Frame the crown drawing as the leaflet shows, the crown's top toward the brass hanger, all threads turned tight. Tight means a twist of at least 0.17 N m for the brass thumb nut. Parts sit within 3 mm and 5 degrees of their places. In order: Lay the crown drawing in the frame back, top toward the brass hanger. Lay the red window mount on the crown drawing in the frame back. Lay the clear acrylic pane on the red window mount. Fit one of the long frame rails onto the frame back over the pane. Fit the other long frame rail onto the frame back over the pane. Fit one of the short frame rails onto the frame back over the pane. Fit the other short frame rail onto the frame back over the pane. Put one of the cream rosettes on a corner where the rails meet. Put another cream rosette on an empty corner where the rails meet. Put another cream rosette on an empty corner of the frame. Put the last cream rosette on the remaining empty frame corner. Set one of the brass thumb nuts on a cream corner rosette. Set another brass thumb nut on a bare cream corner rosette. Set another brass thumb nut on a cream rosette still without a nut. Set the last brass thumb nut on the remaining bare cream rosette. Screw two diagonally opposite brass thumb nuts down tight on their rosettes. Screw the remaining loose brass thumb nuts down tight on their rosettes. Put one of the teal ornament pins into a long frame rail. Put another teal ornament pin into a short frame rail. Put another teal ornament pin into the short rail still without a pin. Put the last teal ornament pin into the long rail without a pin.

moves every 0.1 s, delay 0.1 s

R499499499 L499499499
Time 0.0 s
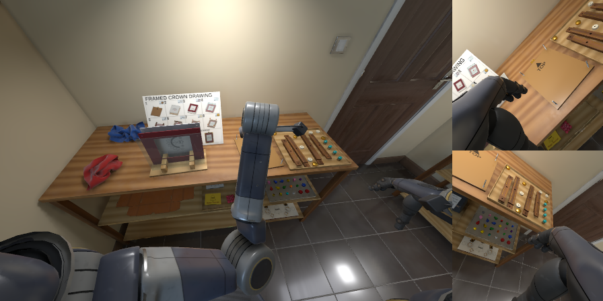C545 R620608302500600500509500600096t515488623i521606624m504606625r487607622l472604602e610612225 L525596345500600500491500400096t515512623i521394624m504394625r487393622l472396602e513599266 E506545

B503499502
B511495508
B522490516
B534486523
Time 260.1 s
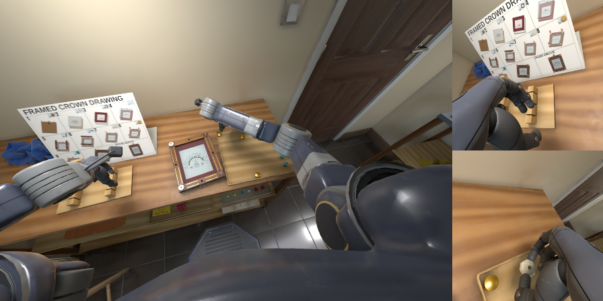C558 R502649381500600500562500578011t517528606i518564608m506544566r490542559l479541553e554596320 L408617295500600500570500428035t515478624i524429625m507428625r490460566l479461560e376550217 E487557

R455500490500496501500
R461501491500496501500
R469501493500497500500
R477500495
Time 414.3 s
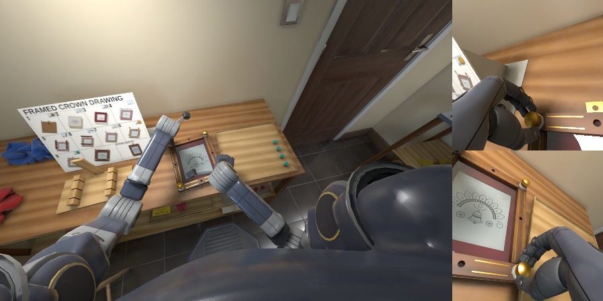C558 R496652319500600499498501600017t515530624i524563625m507563625r490541557l479541552e555632249 L431652358501600501578500437020t514472625i524437626m507437626r490460565l478461559e426618268 E487557

R501499500500508500500 L501500498499492501500t502490498i499503499m499504498r500500499l501499499
R500499499 Lt502485496i499504498m499505497r500500497l501499497
Ri499496499r500502499l500500499 Lm499506497
R500499499500497500500t502510497i499497499m499497498r500501499 L500500499499502500500i499506498m500507497r500500497
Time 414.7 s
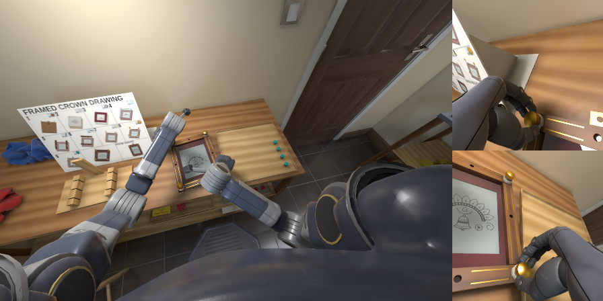C558 R496652319500600500518500598018t515530625i524562625m507562625r490542557l478541552e557632260 L431653358500600501588500453018t514470625i524438626m506437626r490460565l479461558e429616272 E487557

R500499499499484500500t501503499i500499499m500499499r500500499l500501500 L500499499500515500500r500500497l500500498e490502491
R500499499500471500500t500499500i500501500m500501500r500499501l500500501 L500499499500529500500t501488497l500500498
R500499499501464500500t499498500i500502500m501502500r500499501 L500499498500537500500
R500499499501460500500t499497500i500503500m500504500 L500499499500541500500r500499497l501499498
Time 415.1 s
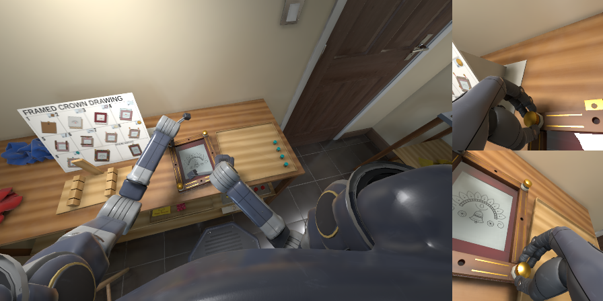C558 R496653319500600499488501599020t516528625i524564625m506563625r490542556l478542551e554631246 L431653358500600500571500430017t515470624i524438625m506438625r490460561l479460555e426618267 E487557

R501500499501457500500t499497500 L500500499500543500500
R501500499501454500500m500502500 L500500499500545499500e480499483
R501500499501451500500i500501500r500499502l500500501 L501500499500548499500t499488497i498507498r500499498l500500498
R500499499500449500500r500499504l501497503 L500500499501550500500
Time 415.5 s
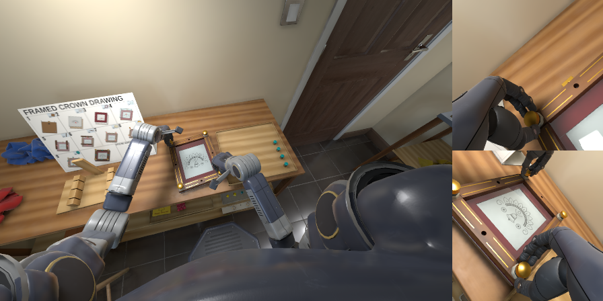C558 R496653319500600500430500571026t515526625i524566625m506567625r490542557l478541552e551630239 L431653358500600499513499401017t516470624i524437625m506438625r490459558l479459553e419620258 E487557

R500499499500449500500t500501500r500499503l501498504 L500500499501551500500
R501500499500448500500r500499506l501499502 L500500499500551500500i499507498r500499499l500499499
R501500499500448500500l501500502 L500500499499552499500
R501500499500447499500t500505499i500497500m500496500r500500505l501500504 L500500499499553499500
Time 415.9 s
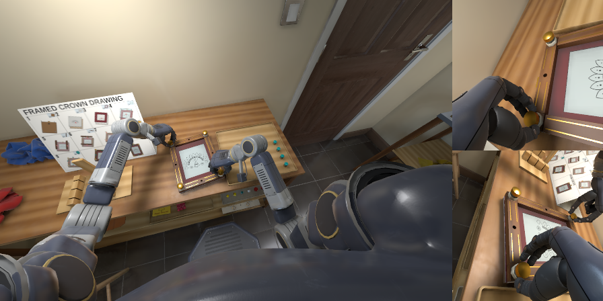C558 R496653319500600501400500503025t515526625i524566625m507567625r490540562l478539555e555632257 L431653358499600500441500419017t515470625i524438625m506438625r490458557l478459551e410613261 E487557

R501500499500449499500t500506500i500496500e514486561 L500500499500551499500
R501500498499452500500m500495500l500500503 L500499499500548500500t499489497m500506498r499499499
R501500498499478500500t500499500m500498500 L501499499500523500500t499495499i499503499m500503499
R500500499500515500500t500503499 L501499498499485500500t500501500i499500500m500499500r500501500
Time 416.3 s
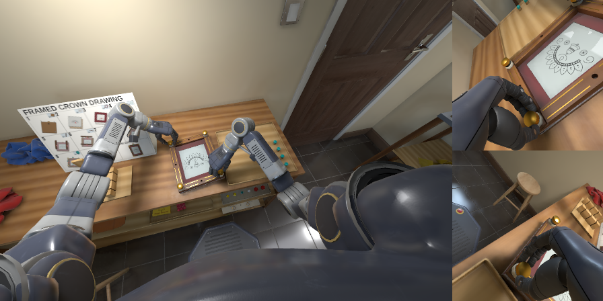C558 R496652319500600500422500437019t516529625i524564625m507564625r490540566l479539559e560627282 L431653358499600500403499476017t515470625i524438625m506438625r490457556l478458551e409599278 E487557

R500499498500540500500t500508497i499497499m499496498r500500497l500500498 L500499497500460500500t500501500i500498500m500498500r501501500e489527464
R500499498500549500500t500510497l501500497 L500500498500452500500t500502500i500497500m500497500
R500500499500550500500t502511497i499496499m499495498r500500497 L500500499500450499500t500504500i500496500m500497500
R500499499500550500500r500500497l501501497 L501499500500450499500
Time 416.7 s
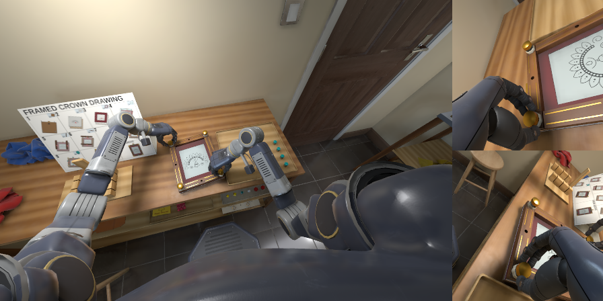C558 R496653319500600500401500490018t514530624i523563625m506563625r490540563l479539557e558631268 L431653358499600500431499428022t515472625i524435626m506434626r491458556l478458551e407607267 E487557

R500499499500549500500t503511497i499496499m500494498r500500497 L501498499500451499500r500500501l500500501
R500499499501549500500l500500498 L501499499500451500500t501500500r499500503l500501501
R500499499501550500500r500500497l500500498 L501499500500449501500r499501504l500502505
R500499499501550500500e490494468 L501500500500450501500t500499500r499502507l500501504
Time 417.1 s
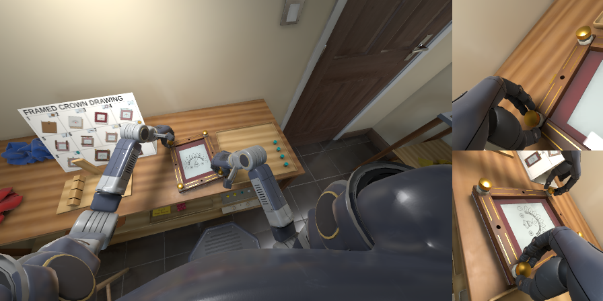C558 R496653319500600500420500560018t515530624i523563625m506563625r490540561l479540555e553631245 L431653358501600500498500400027t515475625i524432626m506433626r490458558l478459552e413617257 E487557

R500499500501549500500 L501500499500452500500i500501500l500501503
R500498500501545500500t501510498i500495499r500501498l500501498e496499497 L501500499500455500500t500493500i500506500m500506500r500501506l501501505e516497522
R500498500501533500500 L501500499499466501500r500500503
R500499500500523500500 L500500500499476501500i500506500m500506500
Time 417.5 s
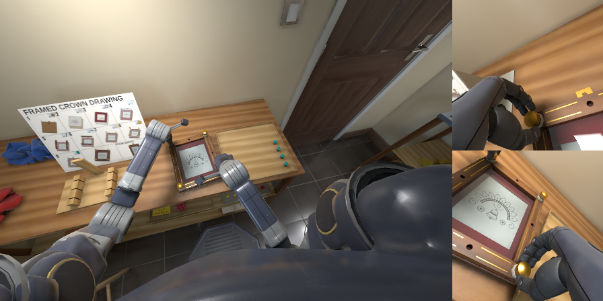C558 R496653319500600500475500597018t515530624i524563625m506563625r490540558l479541552e550630237 L431653358501600501562500421021t515472625i524435626m506435626r490460565l478461558e422619262 E487557

R500499499500519500500t501511497m500495498r500501499l500501499 L500500499499481500500t500496499i500502499m500502499
R500499499500518501500 L501500499499482500500t502491497i499503499m500503498r500500499l500500499
R501500499500518501500e527504560 L501500499500482500500t503487496i499504498m500505497r500500497l501500497
R501500499500516500500t502508498i499497499m500496498e526500565 L500499499500484500500t503486496i499506498m500506497
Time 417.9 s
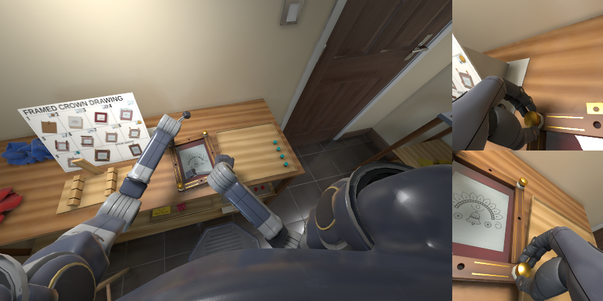C558 R496653319499600500504500600018t514530624i524562625m506563625r490541557l478542551e553631246 L431653358501600500582500442019t514470625i524437626m507437626r490460566l479461559e425617269 E487557

R501500499500502500500t501503500i500499500m500498500 L500499499500498500500r500500497l501499497
R500498499499487500500t500499500i500501500m500501500e481500454 L500499499500513500500r500500497l501500497
R500498498500480500500t500498500i500503500m500503500 L500498499500521500500
R500500498501478499500t499498500i500504500m500504500 L500499499500522500500r500500497l500500498
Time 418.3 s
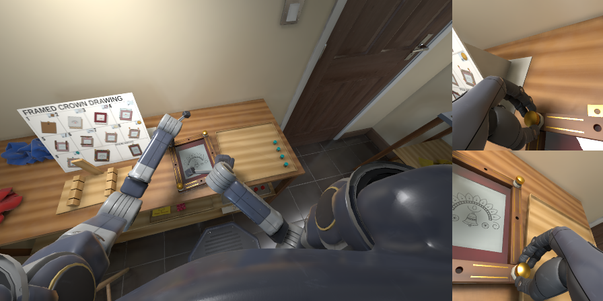C558 R496652319499600499501501600020t515528625i524563625m506563625r490542557l478542551e555632251 L431653358501600500580500440018t515470625i524437625m507437625r490460562l479461555e426617269 E487557

R501500500500477499500t499498500 L500499500500523500500
R501500500500470500500m500502500 L501499500500530500500r500499497l500499498e486504482
R501500499500460500500r500499502l500499502 L501499500501540500500
R500500499501454500500l500498504 L501499499501546500500
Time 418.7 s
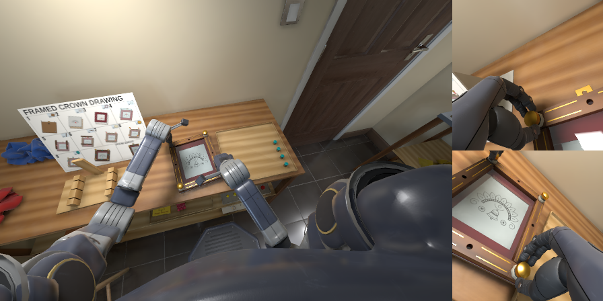C558 R496653319500600499461501592025t514526625i524566625m506567625r490542557l478542551e550630237 L431653358500600499549499413018t516470625i524437625m507438625r490460559l479460553e422619263 E487557

R500499499501451500500t501500500r500499506l501497504 L501499499501549500500r500499498l500499499
R501500500500450500500r500499504l501499505 L501500499500550500500e475486499
R501500500500450500500l500500503 L501500499500550500500
R501499499500451500500r500500502l500500503 L501500499500549500500
